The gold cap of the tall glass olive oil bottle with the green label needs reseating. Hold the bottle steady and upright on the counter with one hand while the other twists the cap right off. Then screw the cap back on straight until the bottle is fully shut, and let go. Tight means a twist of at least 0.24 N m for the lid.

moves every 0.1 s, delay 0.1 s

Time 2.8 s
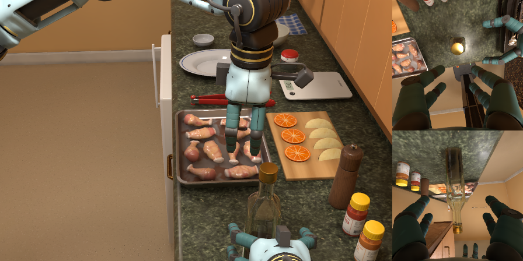C536 R528643371502553584400496506099t519442631i519558631m481558631r481442631e460593289 L519609398499600500482500402046t519531631i519470631m481470631r481530631e458554446

R501509514503504496500 L501510499
hold
R499501504
hold
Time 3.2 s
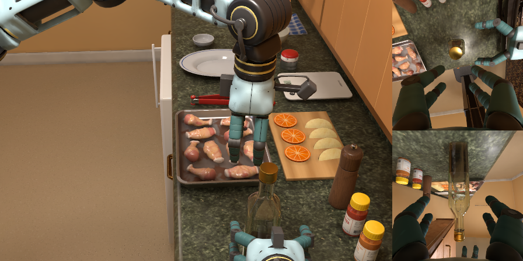C536 R529646376508550586400500509099t519442631i519558631m481558631r481442631e460598291 L520612397500600500481500402046t519531631i519470631m481470631r481530631e459556444

hold
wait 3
R498498502 L497499502
R497498502
L497499502
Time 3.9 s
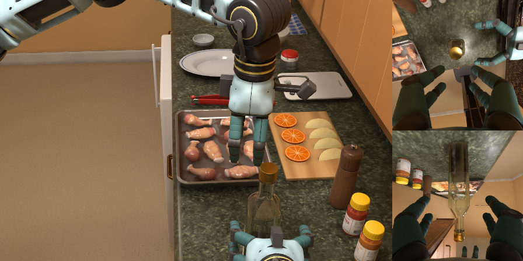C536 R528646376508550586400500510099t519442631i519558631m481558631r481442631e460598290 L520612397500600500481500402046t519531631i519470631m481470631r481530631e459556445

hold
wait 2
R499503506t500505500i500494500m500495500r500505500
R498508513
R498515524m500495500r500505500
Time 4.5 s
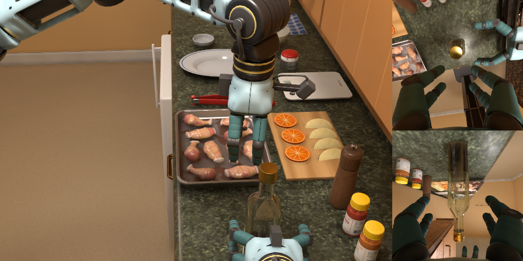C536 R528646376508550586400500510098t519443631i519557631m481557631r481443631e460598290 L520612397500600500481500402046t519531631i519470631m481470631r481530631e459556445

R498521533t500504500i500495500m500495500r500505500
R500524539t500504500i500494500m500494500r500506500
R500524541t500504500
R500520536500501499500t500504500i500494500m500494500r500506500
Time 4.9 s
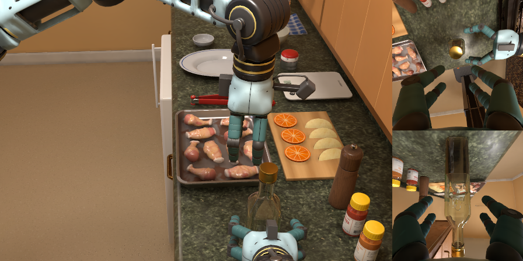C536 R528652385508550586400500509085t519449631i519550631m481551631r481449631e463601297 L520612397500600500481500402046t519531631i519470631m481470631r481530631e459556445

R500515527t500504500i500494500m500494500r500506500
R500508516t500504500i500494500m500494500r500506500
Rt500504500i500494500m500495500r500505500
Rt500504500i500495500m500495500r500505500
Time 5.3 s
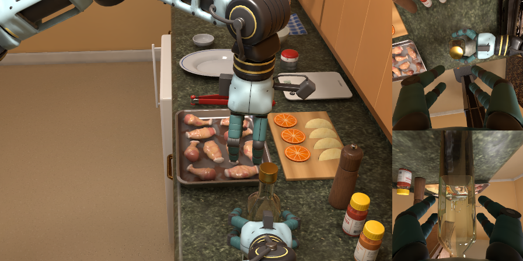C536 R529658395508550586400500510074t519453631i519544631m481544631r481456631e465605305 L520612397500600500481500402046t519531631i519470631m481470631r481530631e459556445

Rt500505500i500495500m500495500r500505500
R498500500t500505500i500495500m500495500r500505500
Rt500505500i500495500m500495500r500505500
Rt500505500i500495500m500495500r500501500
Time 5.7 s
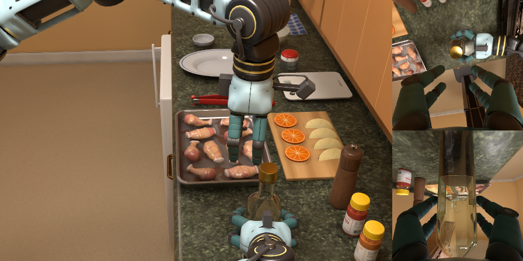C536 R529659395509550586401500510063t519459631i519538631m481539631r481461631e465606306 L520612397500600500481500402046t519531631i519470631m481470631r481530631e459556445

Rt500505500i500499500m500495500
Rt500500499m500499500r500501500
Rt500513498i500480497m500481497r500521497
Rt500526494i500462488m500463488r500540488
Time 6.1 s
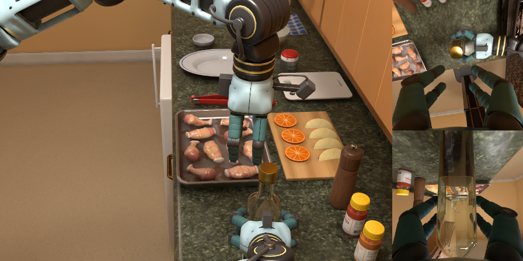C536 R529659395509550586401500510059t519462631i519537631m481536631r481461631e465606306 L520612397500600500481500402046t519531631i519470631m481470631r481530631e459556445

Rt500535489i500450477m500451477r500551478
hold
Rt500533490
hold
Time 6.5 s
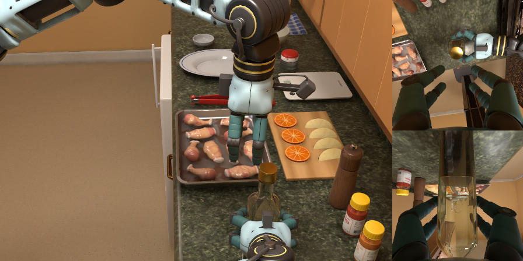C536 R529659395509550586401500510054t519464630i519535631m481534631r481464631e465606306 L520612397500600500481500402046t519531631i519470631m481470631r481530631e459556445

hold
hold
hold
hold
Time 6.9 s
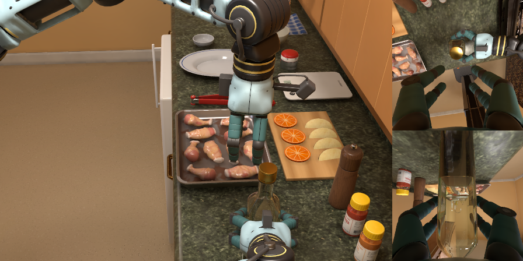C536 R529659395509550586401500510054t519464630i519535631m481534631r481464631e465606306 L520612397500600500481500402046t519531631i519470631m481470631r481530631e459556445

hold
R497498499 L499500500500499500500t500495500i500504500m500504500r500496500
R495497499 L501501500500497500500
R492496499 L503503499500494500500t500495500i500504500m500504500r500496500
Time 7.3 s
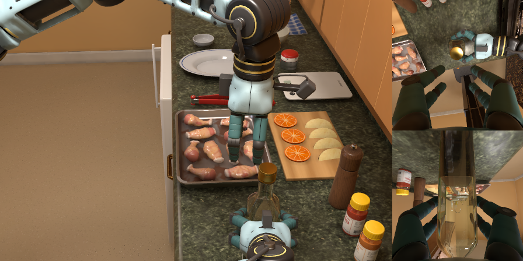C536 R529659395509550586401501510054t519464630i519535631m481534631r481464631e465606306 L520612397500600500481500402042t519529631i519471631m481471631r481529631e459556445

R489495500 L505505497500492500500t500493499i500512498m500512498r500488498
R487496500 L506505497500491499500t500499500i500501500m500501500r500499500
R487498500 L506505496500491499500t500489497i500515496m500515496r500485496
R489500500 L505505498500492499500t500502500i500496501m500496501r500504501
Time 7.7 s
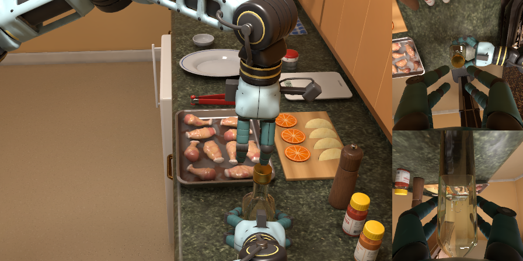C536 R526658395509550586401500510054t519464630i519535631m481534631r481464631e464605303 L522614396500600500490500400030t519524631i519478630m481478630r481522630e460558443

R492503500 L504504498500493500500r500504501
R495503500 L502506500500494500500
L500508501500495500500
L499513501500495499500
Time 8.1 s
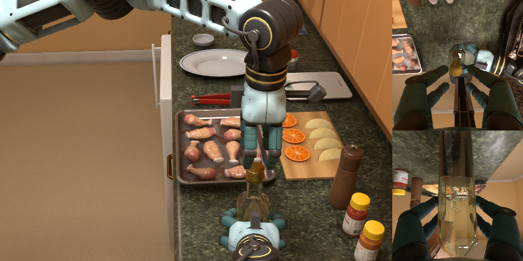C536 R524659395509550586401501510054t519464630i519534631m481534631r481464631e464605301 L524616396500600500498500400033t519525631i519475631m481475631r481524631e461560440

L498517501500494499500
L498519501500492499500e502504499
L498520501500492500500
L498517501499493500500
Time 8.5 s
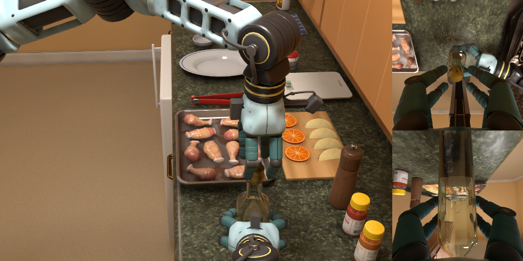C536 R524659395509550586401501510054t519464630i519534631m481534631r481464631e464605301 L524621396500600500505500400035t519525631i519475631m481475631r481525631e461561440

L498513500499495500500
L498508501
L498504501500498500500
L498501501
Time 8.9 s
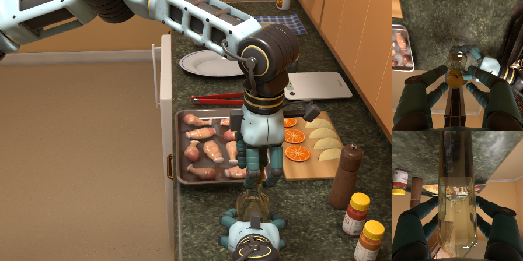C536 R524659395509550586401501510054t519464630i519534631m481534631r481464631e464605301 L524626396500600500511500401035t519525631i519475631m481474631r481525631e462562441

hold
hold
L497498501t500496500i500505500m500505500r500496500
L496498502500500499500
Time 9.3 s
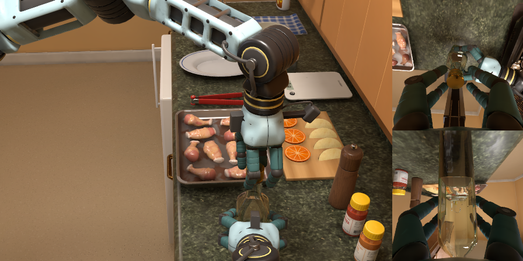C536 R524659395509550586401501510054t519464630i519534631m481534631r481464631e464605301 L524626395500600500512500401035t519525631i519475631m481475631r481525631e462562440

L496498502r500496500
Lt500496500i500505500m500505500r500496500
Li500505500m500505500r500496500
Lt500496500r500496500
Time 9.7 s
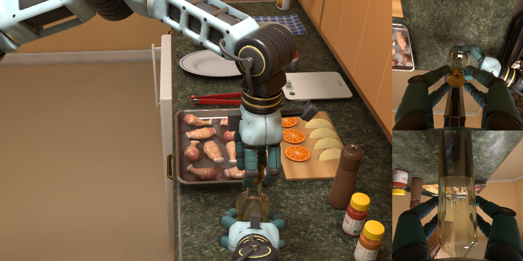C536 R524659395509550586401501510054t519464630i519534631m481534631r481464631e464605301 L523626396501600500512500401024t519520631i519480631m481480631r481520631e461561441

Lt500496500i500505500m500505500r500496500
Li500501500m500505500r500496500
Lt500496500i500499500r500496500
Lt500496501i500499500m500505500r500496500
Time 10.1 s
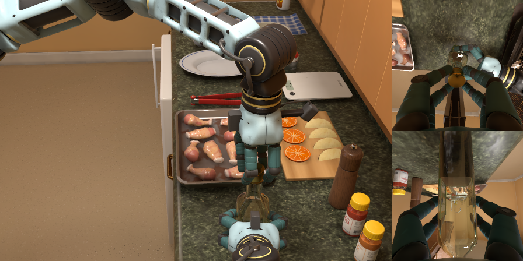C536 R524659395509550586401501510054t519464630i519534631m481534631r481464631e464605301 L523626396500600500512500401017t519516631i519483631m481486631r481516631e461561441

L498499501500495500500m500500501r500496500
L498499501500490500500t500496500m500499500r500496500
L498499501500483500500t500490495i500518493m500518492r500485493
L498499500500477500500t500480488i500533482m500534479r500471482
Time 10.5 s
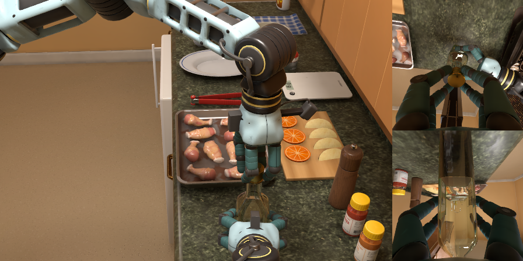C536 R524659395509550586401501510054t519464630i519534631m481534631r481464631e464605301 L523625396500600500518500402014t519513631i519482631m481485632r481511631e461561441

L498499500500469500500i500533481m500534478r500473482
L498498500500462500500t500480489i500531481m500530480r500474483
L498497501500453500500t499479488i500533477m500533476r500470478
L498497501500445500500t498477486i500535474m500536472r500467475
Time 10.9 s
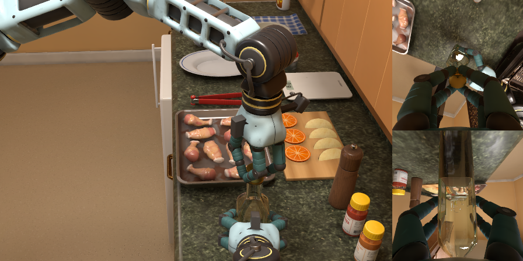C536 R524659395509550586400501509054t518464630i519534631m481534631r481464631e464605301 L523626396500600500550500413001t520508628i519490629m481493629r481506628e461561441

L498497501500440499500t498476485i500536472m500537470r500466472e500501497
L498497501500441499500e502504500
L498497500500457499500i500537472
hold
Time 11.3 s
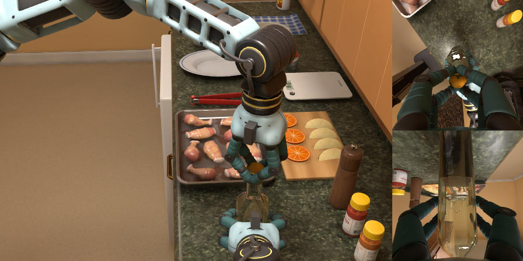C536 R524659395509550586400501510054t519464630i519534631m481534631r481464631e464605301 L523626396500600500589500454000t521505627i519490629m481495628r481506628e461560440

L498497501500491500500t496481488i500535474m500530475r500469476
Lt496483490i500533477m500527479r500471479
Lt496484491i500531479m500525481r500473481
Lt496485492i500529482m500523483r500475483
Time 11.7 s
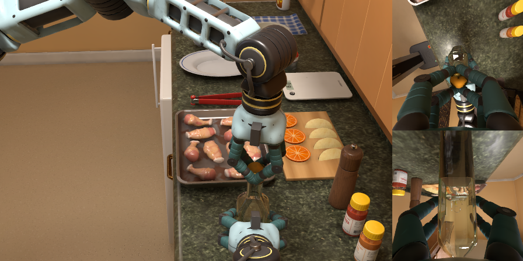C536 R524659395509550586401500510054t519464630i519534631m481534631r481464631e464605301 L523626396500600500596500474000t522504627i519490629m481499627r481504628e461561441

L498497501500501499500t497487493i500526484m500519486r500478485
L498497501500503500500t498498498i500512494m500504496r500493495
L498498501500505500500t496513503i500494501m500485503r500512502
L498498500500507500500t496518503i500487502m500478504r500519503
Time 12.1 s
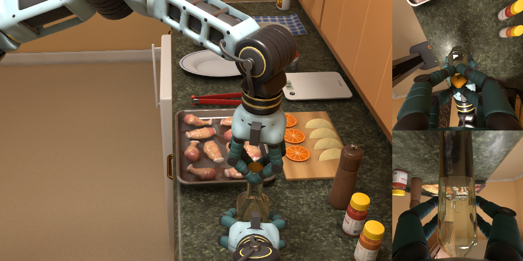C536 R524659395509550586401500510054t519464630i519534631m481534631r481464631e464605301 L523626396500600500596500473000t522505628i519490629m481499627r481504628e461560441

L498498500500513500500t496519503i500486502m500476504r500521504
L499499500499522499500t496516502m500483502r500520503
L500499501499535500500t496513501i500495500m500494500r500518502
R498500500 L499500501500547500500t499502500i500499500r500505500
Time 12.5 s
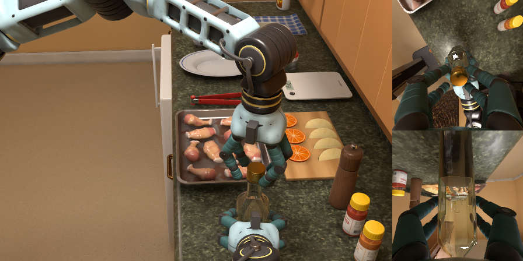C536 R524659395509550586401500510054t519464630i519534631m481534631r481464631e464605302 L523625396500600500590500456033t518526631i519477631m481476631r481524631e461561441

L498500501500555500500t501497500m500502500r500497500
L498500501500559500500t501495500i500501500
L498500501500560500500
L498500501500561500500t500498500r500498500
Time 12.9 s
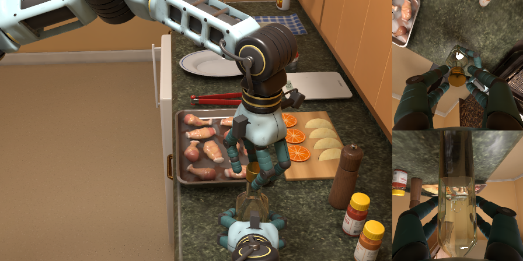C536 R524659395509550586401500510054t519464630i519534631m481534631r481464631e464605301 L523625396500600500549500413032t518524631i519477631m481477631r481525631e462563442

L498500501500561500500
L498499501500561500500
L498499500500561500500
L498500500500561500500e501505499
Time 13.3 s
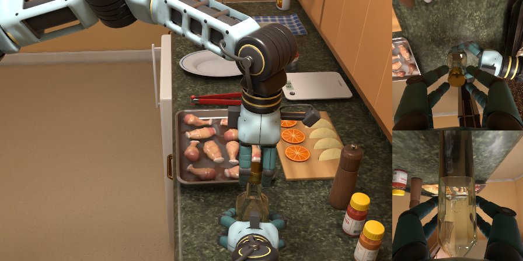C536 R524659395509550586401500510054t519464630i519534631m481534631r481464631e464605301 L523625396500600500482500402030t518523631i519477631m481477631r481524631e463565443

L499500500500559500500
L499500500500556500500
L499499500500544500500
L498499501500527500500
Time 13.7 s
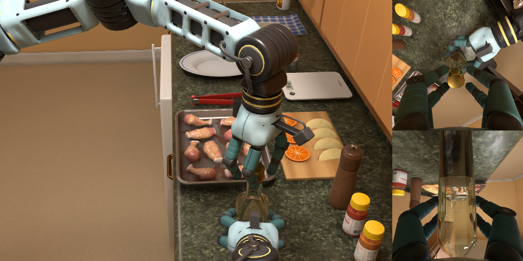C536 R524659395509550586401500510054t519464630i519534631m481534631r481464631e464605301 L523625396500600500425500433030t518523631i519477631m481477631r481524631e463566444

hold
hold
hold
hold
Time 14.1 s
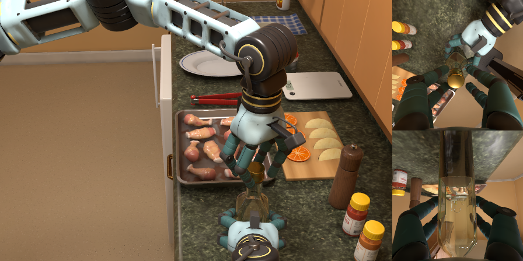C536 R524659395509550586401500510054t519464630i519534631m481534631r481464631e464605301 L523625396500600500416500446030t518523631i519477631m481477631r481524631e463567444

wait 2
L499500502t500495500i500505500m500505500r500494500
hold
L499500503t500495500m500505500
Lt500495500i500505500m500505500r500494500
Rt500532491 Lt500495500i500505500m500505500r500494500
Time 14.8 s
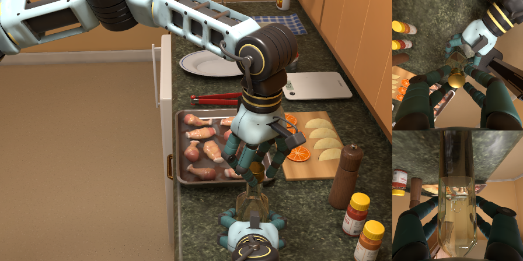C536 R524659395509550586401500510054t519464630i519534631m481534631r481464631e464605301 L523625396500600500416500446020t518518631i519481631m481482631r481518631e463567444

Lt500495500m500505500r500494500
Lt500495500i500505500m500505500r500494500
Lt500496499i500507498m500507498r500493498
L498499500500495500500t500488494i500519491m500519491r500481491
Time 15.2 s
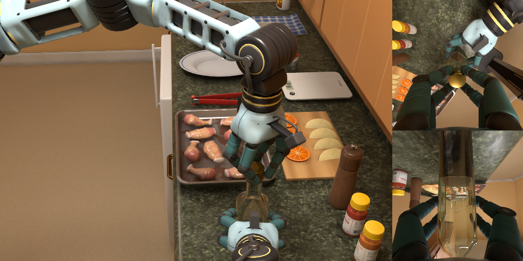C536 R524659395509550586401500510054t519464630i519534631m481534631r481464631e464605301 L523625396500600500416500446012t518513632i519485631m481486632r481512632e463567445

L498500500500487500500t500481489i500529483m500529482r500472482
L498499500499475500500t500482490m500527484r500475484
L499498500499463499500m500524486
L498497501500450499500t499482490i500530481m500528482r500472481
